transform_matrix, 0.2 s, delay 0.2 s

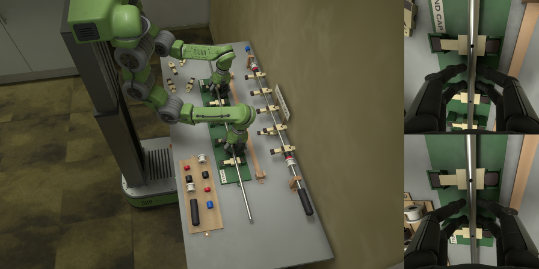R 425 -356 46, -10 0 -99, 99 -1 -10, 17, tips 18 -17 146, 18 16 147, -18 17 147, -18 -16 146. L 427 -5 46, -11 0 -99, 99 0 -11, 18, tips 19 17 146, 18 -17 146, -18 -17 146, -18 17 146. Base. Camera 179 -1058 1231, 9 56 -82, 99 -17 -1
right matrix: 0.006 0.995 -0.103 0.425 1.000 -0.006 -0.001 -0.356 -0.002 -0.103 -0.995 0.046; gripper: 0.017; thumb: 0.018 -0.017 0.146; index: 0.018 0.016 0.147; middle: -0.018 0.017 0.147; ring: -0.018 -0.016 0.146
left matrix: 0.001 0.994 -0.107 0.427 1.000 -0.001 -0.002 -0.005 -0.002 -0.107 -0.994 0.046; gripper: 0.018; thumb: 0.019 0.017 0.146; index: 0.018 -0.017 0.146; middle: -0.018 -0.017 0.146; ring: -0.018 0.017 0.146
base: 0.000 0.000 0.000

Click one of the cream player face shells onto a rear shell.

right matrix: -0.011 0.995 -0.095 0.427 1.000 0.011 -0.003 -0.354 -0.002 -0.095 -0.995 0.062; gripper: 0.036; thumb: 0.018 -0.028 0.147; index: 0.018 0.028 0.147; middle: -0.018 0.028 0.147; ring: -0.018 -0.028 0.147
left matrix: 0.001 0.994 -0.107 0.427 1.000 -0.001 -0.002 -0.006 -0.002 -0.107 -0.994 0.061; gripper: 0.026; thumb: 0.019 0.021 0.147; index: 0.018 -0.021 0.147; middle: -0.018 -0.020 0.146; ring: -0.018 0.021 0.146
